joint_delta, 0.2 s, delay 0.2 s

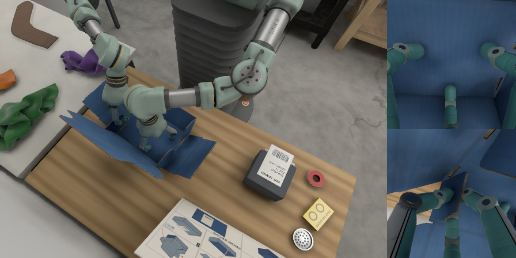R joints 75 29 -87 96 -153 89 138, 597 -107 53, 43 6 -90, 3 100 8, 0, tips 0 -7 144, 3 6 146, -6 5 146. L joints 72 8 -79 64 -145 109 137, 575 31 16, 0 0 -100, -47 88 0, 80, tips 0 50 146, 42 -24 145, -38 -24 145. Torso joints 325. Base. Camera 765 308 731, -36 -23 -90, -51 86 -1

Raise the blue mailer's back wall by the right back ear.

R478491499463506478488540t500526482i467477466m532480468 L483497501482498483499502t500498501i499500502m496499501 T499 B500500500
